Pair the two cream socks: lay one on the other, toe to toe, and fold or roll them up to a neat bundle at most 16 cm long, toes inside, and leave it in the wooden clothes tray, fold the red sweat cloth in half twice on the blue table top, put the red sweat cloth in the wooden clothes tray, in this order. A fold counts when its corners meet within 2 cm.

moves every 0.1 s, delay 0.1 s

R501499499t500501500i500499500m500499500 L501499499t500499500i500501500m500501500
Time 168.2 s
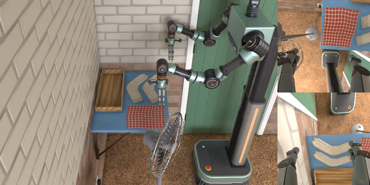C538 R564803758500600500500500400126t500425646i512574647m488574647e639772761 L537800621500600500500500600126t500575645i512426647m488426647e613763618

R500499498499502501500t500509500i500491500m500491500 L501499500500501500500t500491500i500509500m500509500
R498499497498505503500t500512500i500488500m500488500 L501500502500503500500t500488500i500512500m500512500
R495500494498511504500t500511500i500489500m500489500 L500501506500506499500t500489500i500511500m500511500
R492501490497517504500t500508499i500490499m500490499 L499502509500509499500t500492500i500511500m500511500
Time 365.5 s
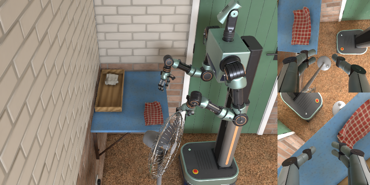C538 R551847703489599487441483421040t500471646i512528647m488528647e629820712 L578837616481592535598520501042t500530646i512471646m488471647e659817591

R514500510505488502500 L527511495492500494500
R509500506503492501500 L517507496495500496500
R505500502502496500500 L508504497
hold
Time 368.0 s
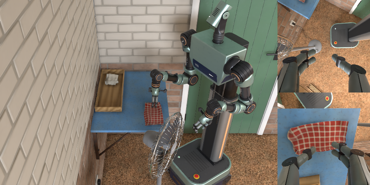C538 R528847657494599487501487401040t500471646i512528647m488528647e597820698 L600842589478596517588512546042t500530646i512471646m488471647e677815616

R500508500503500498500
R500514500505500496500
R500518500506500495500
R501516500505500496500
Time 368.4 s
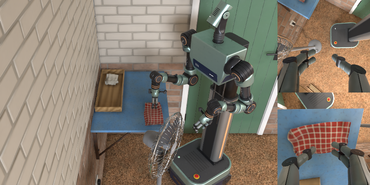C538 R529851657497600491501491400040t500471646i512528647m488528647e596820697 L600842589478596517588512546042t500530646i512471646m488471647e677815616

R501511501503500497500
R501505501
hold
hold
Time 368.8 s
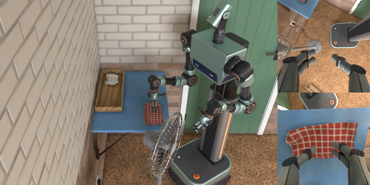C538 R529856657502600496500496400040t500471646i512528647m488528647e595820696 L600842589478596517588512546042t500530646i512471646m488471647e677815616

R500505500501500500500
R500511501501500501500
R499518501502501501500
R498523501503501502500
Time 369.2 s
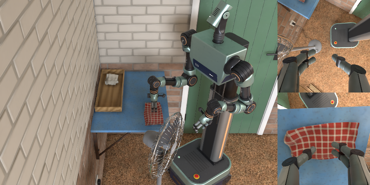C538 R529858657502600497500497400040t500471646i512528647m488528647e595820695 L600842589478596517588512546042t500530646i512471646m488471647e677815616

R498520500
R500514501
R501508501
R501504501
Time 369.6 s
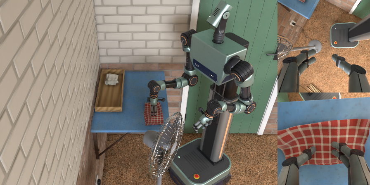C538 R528867657500600500500500400040t500471646i512528647m488528647e596819696 L600842589478596517588512546042t500530646i512471646m488471647e677815616

hold
hold
hold
R500502501t500505500i500495500m500495500
hold
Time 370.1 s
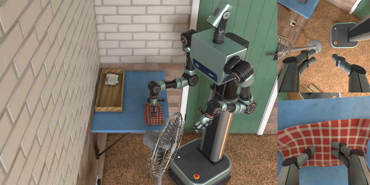C538 R528868657500600500500500400040t500471646i512528647m488528647e596819696 L600842589478596517588512546042t500530646i512471646m488471647e677815616

R501502501t500505500i500495500m500495500
Rt500505500i500495500m500495500
Rt500505500i500495500m500495500
Rt500505500i500495500m500495500
